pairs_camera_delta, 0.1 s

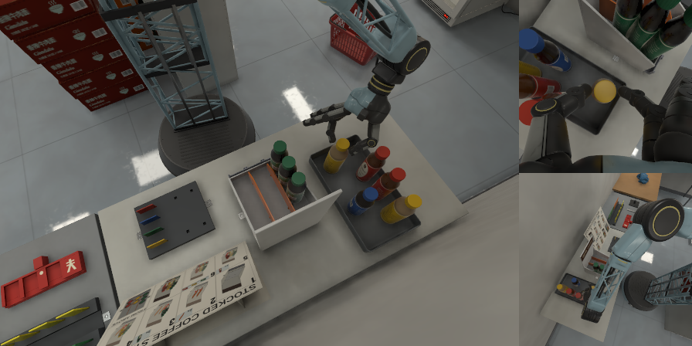R 254 -92 802, -28 69 67, -81 -55 22, 46, tips 0 -36 176, 30 123 158, 0 33 178, -30 125 157. Base. Camera 902, -4 -38 -93

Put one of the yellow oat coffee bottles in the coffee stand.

position x=+0 y=+0 z=+0 grip=-7 thumb thumb_x=+0 thumb_y=+1 thumb_z=+0 index index_x=+0 index_y=+2 index_z=-1 middle middle_x=+0 middle_y=-1 middle_z=+0
